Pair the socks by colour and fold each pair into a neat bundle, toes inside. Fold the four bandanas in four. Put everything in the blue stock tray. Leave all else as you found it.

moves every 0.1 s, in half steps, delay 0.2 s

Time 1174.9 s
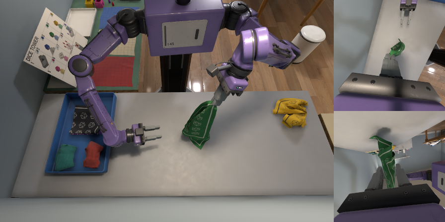C565 R492710317595524520479500598036e409655372 L542639320474593473484524596002e614637372

hold
hold
hold
hold
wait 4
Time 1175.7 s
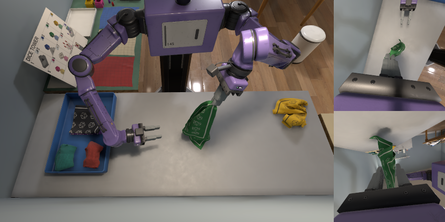C565 R492710317595524520479500598036e409655372 L542639320474593473484524596002e614637372

hold
R509500499500496500500
R518498497498492501503
R531498493499486503500
R540498491499482503503
R548498489499478503500
R554498490499476503503
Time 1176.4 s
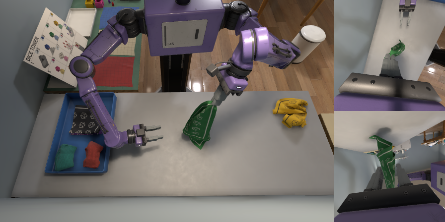C565 R495710317594525525474500597043e414655369 L542639320475593472484524596002e614637372

R557498487500476500500
R557498487500476500503
R555498488502476499500
R551498489502478499500
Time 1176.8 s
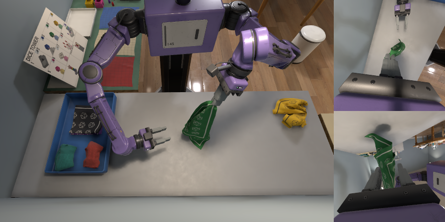C565 R504710315589526537462500592049e426657362 L542639320475593472484524596002e614637372

R545498491501482497500
R534498493501486497500
R521498495
hold
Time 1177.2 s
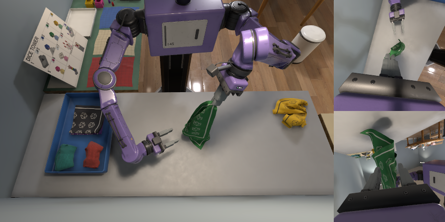C565 R512710313584525548451500587048e439661357 L543639320475593473484524596002e614637372

hold
hold
hold
hold
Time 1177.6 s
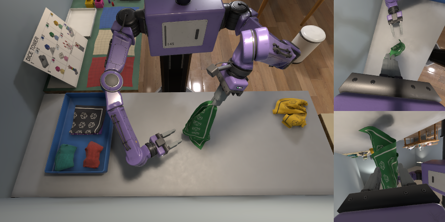C565 R513709312583524550449500586048e441661357 L542639320474593473484524596002e614637372

R505502504500498500500
R511502509500496500500
R520504515500492500500
R526504521500492500496
R532504524500492500500
R533502530500494500497
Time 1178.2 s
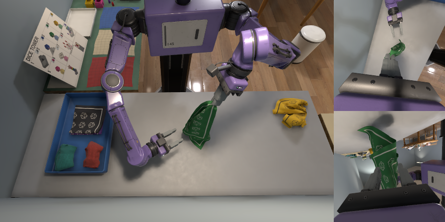C565 R515710314582524552446500584048e443662356 L542639320475593473484524596002e614637372

R532500532500494500500
R529500531
R523500526
R516500520
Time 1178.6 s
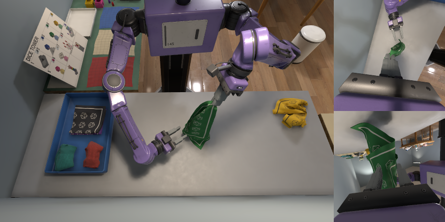C565 R521710319580524555443500582041e443661356 L543639320474593473484524596002e614637372

R509500513
hold
hold
hold
